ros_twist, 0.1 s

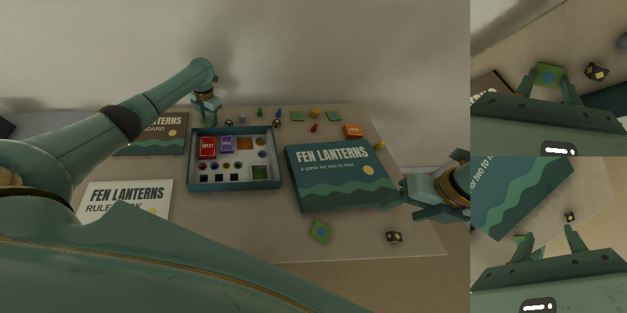R 383 -291 133, 1 0 -100, 1 -100 0, 60. L 571 315 16, 0 0 -100, -25 -97 0, 49. Base. Camera 128 25 564, 49 20 -85, 37 -93 0

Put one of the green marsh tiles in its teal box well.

right_twist: {linear: {x: 0.000, y: 0.000, z: 0.000}, angular: {x: 0.00, y: 0.00, z: 0.00}}
right_gripper: {position: 0.060}
left_twist: {linear: {x: 0.000, y: 0.000, z: 0.000}, angular: {x: 0.00, y: 0.00, z: 0.00}}
left_gripper: {position: 0.039}
cmd_vel: {linear: {x: 0.000, y: 0.000}, angular: {z: 0.00}}
